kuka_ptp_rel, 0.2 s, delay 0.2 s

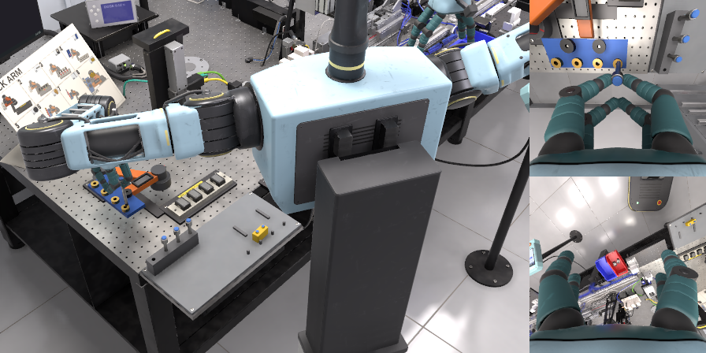R joints 36 120 -11 130 -53 95 120, 290 -347 497, 0 0 -100, 0 100 0, 112, tips 19 -66 131, 19 66 131, -19 66 131, -19 -66 131. L joints 63 87 -87 108 -99 67 -127, 380 426 194, 1 0 -100, -87 -50 0, 9, tips 18 12 130, 19 -13 131, -19 -4 128, -19 6 128. Torso joints 922. Base. Camera -758 396 1180, 71 -22 -67, -30 -95 0

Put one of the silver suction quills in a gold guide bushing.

R: PTP_REL {A1 -0.24, A2 -0.06, A3 0.15, A4 -0.09, A5 -0.05, A6 -0.02, A7 0.02}
L: PTP_REL {A1 -0.30, A2 -0.20, A3 -0.17, A4 -0.36, A5 -0.14, A6 -0.45, A7 -0.07}
L: GRIP(0.0)
